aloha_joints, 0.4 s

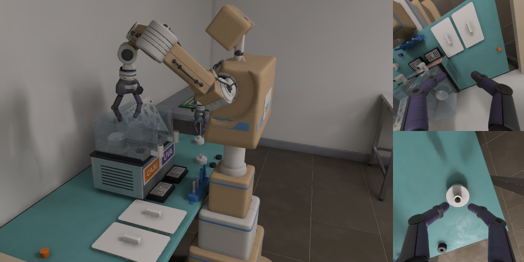R joints 77 54 -126 54 -44 18 -139, 363 -566 92, 0 0 -100, -50 -87 0, 36, tips 0 -27 146, 0 26 146. L joints 150 45 -128 115 -77 36 37, 347 329 474, 8 -3 -100, 42 91 0, 48, tips 0 33 146, 0 -32 146. Torso joints 589. Base. Camera -261 1301 868, 30 -88 -37, -94 -34 3
[2.626, 0.781, -2.236, 2.009, -1.343, 0.625, 0.647, 0.38, 0.000, 0.033, 0.146, 0.000, -0.032, 0.146, 1.336, 0.934, -2.206, 0.943, -0.772, 0.318, -2.425, 0.29, 0.000, -0.027, 0.146, 0.000, 0.026, 0.146, 0.589, 0.000, 0.000, 0.000]

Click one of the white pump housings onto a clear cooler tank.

[2.626, 0.780, -2.236, 2.008, -1.342, 0.625, 0.647, 0.39, 0.000, 0.033, 0.145, 0.000, -0.032, 0.146, 1.224, 0.848, -2.207, 0.789, -0.708, 0.390, -2.409, 0.29, 0.000, -0.027, 0.146, 0.000, 0.026, 0.146, 0.589, 0.000, 0.000, 0.000]
